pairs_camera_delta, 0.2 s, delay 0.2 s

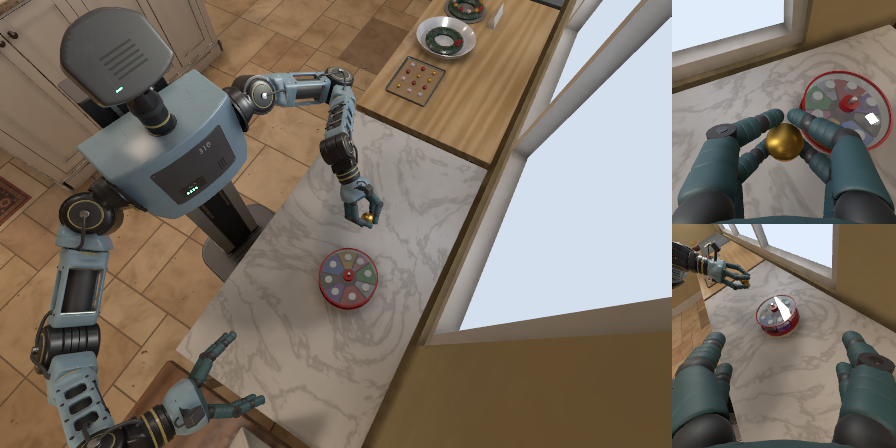R -186 282 581, 66 -27 70, 43 90 -5, 112, tips 19 -66 131, 19 66 131, -19 66 131, -19 -66 131. L 93 -9 841, 41 81 41, -81 53 -24, 2, tips 19 11 129, 19 -8 128, -19 -17 131, -19 18 131. Base. Camera 946, 1 -39 -92

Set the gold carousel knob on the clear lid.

R: position x=-1 y=+1 z=+0 rotation rx=+0.1 ry=+0.1 rz=-0.1 | L: position x=-42 y=+103 z=-42 rotation rx=-0.4 ry=+0.3 rz=+0.0 grip=-2 thumb thumb_x=+0 thumb_y=-5 thumb_z=-2 index index_x=+0 index_y=+6 index_z=-3 middle middle_x=+0 middle_y=+16 middle_z=-6 ring ring_x=+0 ring_y=-17 ring_z=-6 | base forward=+0 left=+0 turn_left=+0.0
